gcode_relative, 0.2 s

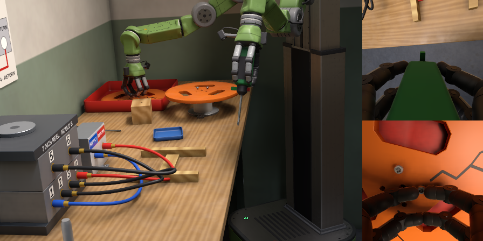R 532 -332 22, 4 2 -100, -49 87 0, 5, tips 18 -11 130, 18 10 131, -18 6 129, -18 -6 129. L 443 523 251, 31 28 -91, -56 -72 -42, 35, tips 18 25 146, 18 -26 146, -18 -25 146, -18 24 146. Base. Camera 1111 1886 617, -31 -90 -30, -93 35 -7

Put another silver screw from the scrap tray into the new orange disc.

T1 G91 G1 X0.2 Y0.8 Z8.0 A0.0 B0.0 C0.0 S0.0
T2 G91 G1 X0.0 Y0.0 Z0.0 A0.0 B0.0 C0.0 S20.1
